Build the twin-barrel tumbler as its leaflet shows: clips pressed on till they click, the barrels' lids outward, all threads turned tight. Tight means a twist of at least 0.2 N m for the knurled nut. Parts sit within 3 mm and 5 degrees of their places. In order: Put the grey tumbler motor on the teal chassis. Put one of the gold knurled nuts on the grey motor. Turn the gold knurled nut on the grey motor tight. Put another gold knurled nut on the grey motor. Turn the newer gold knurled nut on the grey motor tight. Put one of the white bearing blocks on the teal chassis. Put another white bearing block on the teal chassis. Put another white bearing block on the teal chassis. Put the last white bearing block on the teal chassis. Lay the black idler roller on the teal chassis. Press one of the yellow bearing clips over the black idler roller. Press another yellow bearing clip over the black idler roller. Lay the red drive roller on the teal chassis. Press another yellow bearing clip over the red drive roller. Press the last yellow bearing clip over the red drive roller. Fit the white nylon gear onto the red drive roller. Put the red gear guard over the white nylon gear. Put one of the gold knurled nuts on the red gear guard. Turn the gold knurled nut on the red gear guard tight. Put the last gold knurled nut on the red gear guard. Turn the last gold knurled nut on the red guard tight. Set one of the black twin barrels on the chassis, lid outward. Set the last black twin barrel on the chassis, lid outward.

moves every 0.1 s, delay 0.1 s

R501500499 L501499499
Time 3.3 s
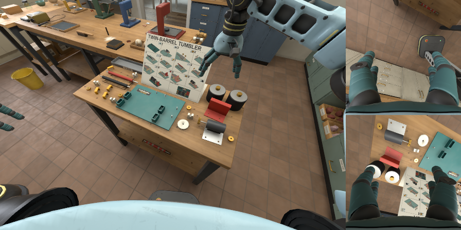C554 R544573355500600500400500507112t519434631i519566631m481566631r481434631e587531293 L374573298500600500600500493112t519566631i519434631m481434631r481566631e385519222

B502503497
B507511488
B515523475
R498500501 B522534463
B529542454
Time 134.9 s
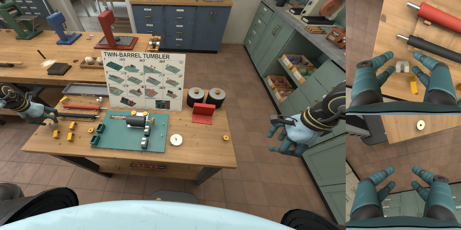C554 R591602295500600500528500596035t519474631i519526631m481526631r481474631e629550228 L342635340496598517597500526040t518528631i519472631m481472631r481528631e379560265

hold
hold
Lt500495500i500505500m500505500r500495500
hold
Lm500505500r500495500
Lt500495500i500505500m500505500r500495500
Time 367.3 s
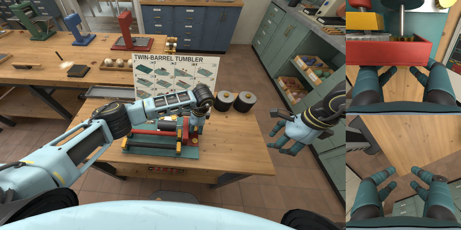C554 R591601295500600500553500585030t518477631i519523631m481523631r481477631e629551228 L527636328500600501507499600029t519522631i519477631m481478631r481522631e455580302

L528499507
L505499516
L476499519i500499500
L463499509
L469500491
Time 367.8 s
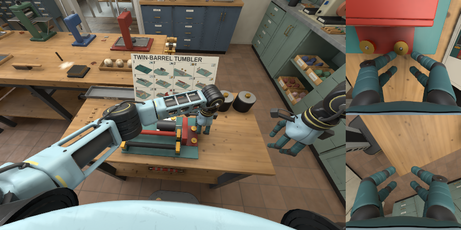C554 R590602295500600501553500585030t518477631i519523631m481523631r481477631e627551229 L533636330500600500507500600029t519522631i519477631m481478631r481522631e461578301

L493500481i500506499
L522500479
L535500490i500501500
L528499507
L505499516
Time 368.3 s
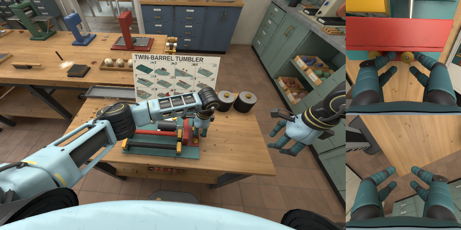C554 R591601295500600500553500585030t518477631i519523631m481523631r481477631e629551228 L533637326500600500507500600032t519526632i519478631m481478631r481522631e461579301

L476498519
L463499508
L469500491
L493500481i500506499
L522500479
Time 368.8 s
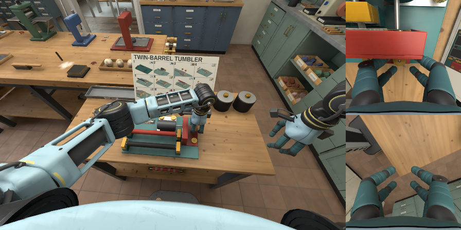C554 R590601295500600501553500585030t518477631i519523631m481523631r481477631e628551229 L528636330500600500507500600031t519522631i519475631m481478631r481522631e456579303

L534500490i500501500
L528499507
L505499516
L476499519
L463499508e467508507
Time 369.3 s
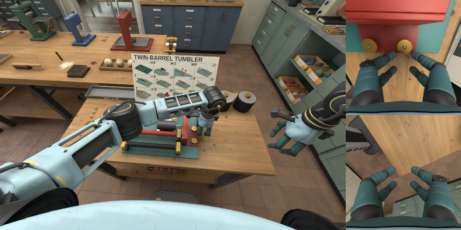C554 R591602295500600501553500585030t518477631i519523631m481523631r481477631e627551228 L535637328499600500507500600029t519523631i519478631m481478631r481522631e464577301

L470500491
L493500481i500506499
L522500479
L532500487i500501500
L523499501
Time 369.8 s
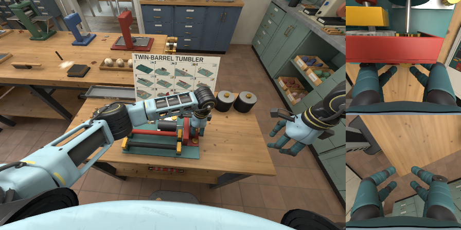C554 R591601295500600500553500585030t518477631i519523631m481523631r481477631e629551228 L530637326500600500507500600029t519523631i519478631m481478631r481522631e458580301

L506499507t500494499
L489499508t500496499
L484499505t500499500
hold
hold
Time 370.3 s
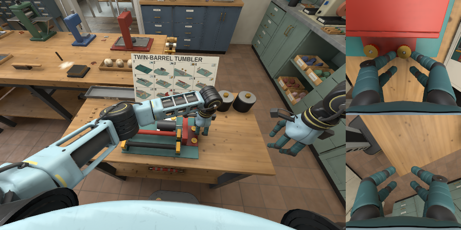C554 R590601295500600501553500585030t518477631i519523631m481523631r481477631e628551229 L532637328500600500507500600028t519521631i519478631m481478631r481522631e460579301

hold
hold
hold
L507499498
L512499499
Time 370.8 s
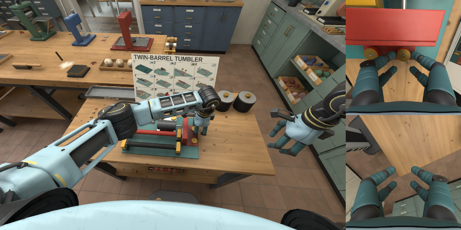C554 R591601295500600501553500585030t518477631i519523631m481523631r481477631e628551229 L531637328500600500507500600028t519522631i519478631m481478631r481522631e459579301

L497499506
L477499511
L470500502
L480500488
L507500480i500504499
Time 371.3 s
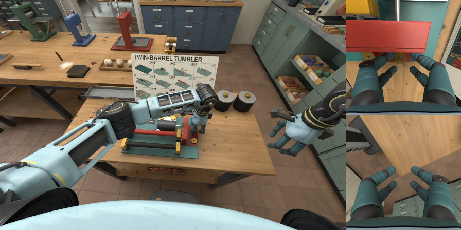C554 R590601295500600501553500585030t518477631i519523631m481523631r481477631e627551229 L528636330500600500507500600031t519522631i519475632m481478631r481522631e456579302

L530500483i500502499
L532500498i500501500
L520499512
L490499519t499495499
L468498516t500499500
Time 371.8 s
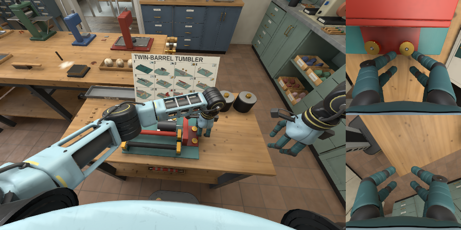C554 R591601295500600501553500585030t518477631i519523631m481523631r481477631e628551228 L535637327499600500507500600029t519523631i519478631m481478631r481522631e464578300

L465499500
L478500485
L508500479i500505499
L531500482i500502499
L532500498
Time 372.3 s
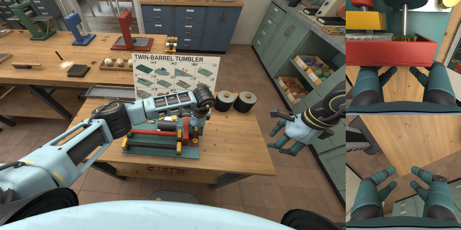C554 R591601295500600500553499585030t518477631i519523631m481523631r481477631e629551228 L528637327500600501507499600028t519522631i519477632m481478631r481522631e456580302

L519499512
L490499519t499495499e498499501
L467499515t500499499
L465500499
L478500486
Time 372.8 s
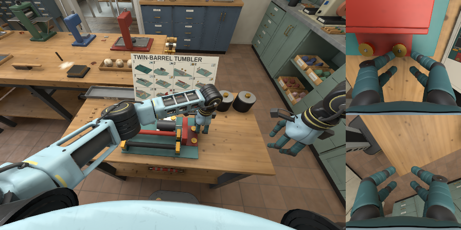C554 R590601295500600501553500585030t518477631i519523631m481523631r481477631e627551229 L532637330500600500507500600031t518521631i519474632m481478631r481522631e460578302

L508500479
L531500482
L532499498
L519499512
L490499519t499495499
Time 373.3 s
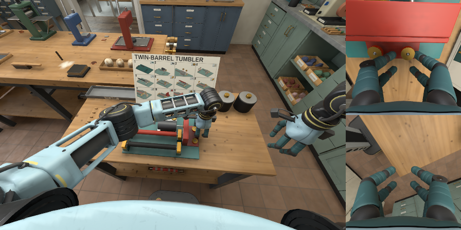C554 R591601295500600500553500585030t518477631i519523631m481523631r481477631e628551228 L534637326500600500507500600032t519526631i519478631m481478631r481522631e462579300

L467499516t500498500
L465499500
L478500485t500500501
L508500479
L531500482
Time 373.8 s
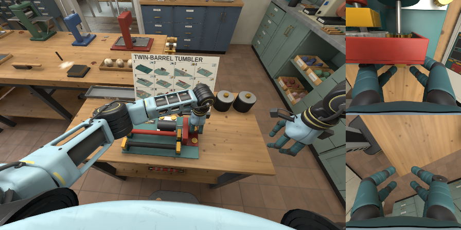C554 R591601295500600501553499585030t518477631i519523631m481523631r481477631e628551229 L527637329500600501507499600029t519521631i519477631m481478631r481522631e455580302

L533499498
L519499512
L490499519t500496498
L467499515t500499499
L465499499
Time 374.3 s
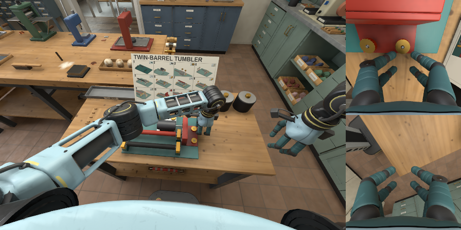C554 R590602295500600501553500585030t518477631i519523631m481523631r481477631e627551229 L534637329499600500507500600028t519522631i519478631m481478631r481522631e463578301

L478500485
L508500479
L531500483
L532500498
L519499512
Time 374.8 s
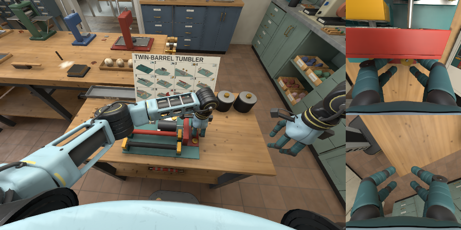C554 R591601295500600500553500585030t518477631i519523631m481523631r481477631e629551228 L531637326500600501507499600031t519525631i519478631m481478631r481522631e459579301

L490499518e498499501
L467498515e474505506
L465499499
L478500486
L508501479
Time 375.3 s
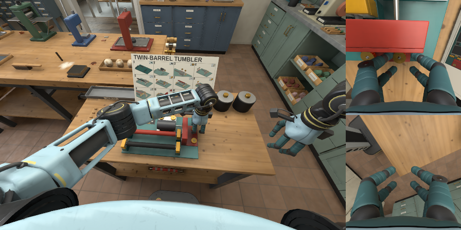C554 R590602296500600501553500585030t518477631i519523631m481523631r481477631e628551229 L528637331500600500507500600032t519522631i519474632m481478631r481522631e457580302

L531500483
L533499498
L519499512
L490499518t499495499
L467499516t500499500
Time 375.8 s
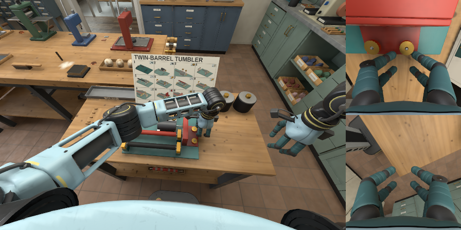C554 R591602295500600501553500585030t518477631i519523631m481523631r481477631e628551228 L535637327499600500507500600029t519523631i519478631m481478631r481522631e464579300

L465499500
L478500486
L508500479i500505499
L531500482i500502500
L533499498
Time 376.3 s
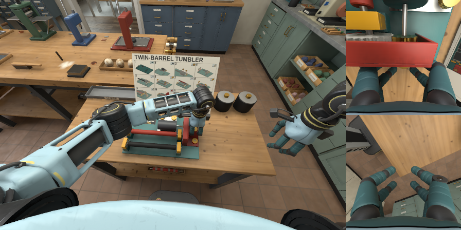C554 R591601295500600500553500585030t518477631i519523631m481523631r481477631e629551228 L528637327500600501507499600028t519522631i519478631m481478631r481522631e456580302

L519499512
L490499518t499495499
L467498515t500499500
L465499500i500499500
L478500486i500504499
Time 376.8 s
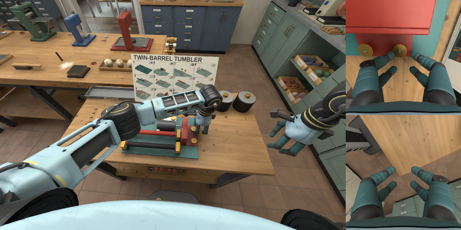C554 R590602295500600501553500585030t518477631i519523631m481523631r481477631e627551229 L532637330500600500507500600031t518522631i519474632m481478631r481522631e460578302

L508500479
L531500482
L533499498
L519499512
L490499519t499495499
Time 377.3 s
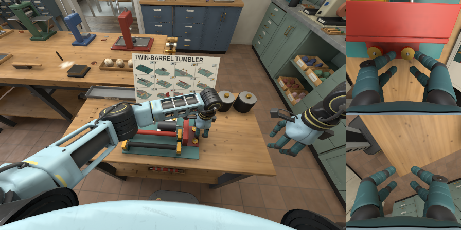C554 R591602295500600500553500585030t518477631i519523631m481523631r481477631e628551228 L534637326500600500507500600032t519526632i519478631m481478631r481522631e462579300

L467499515t499499499e473505507
L465499500e466510506
L477500486e476511502
L507500479i500505499
L530500481t500500501i500502500
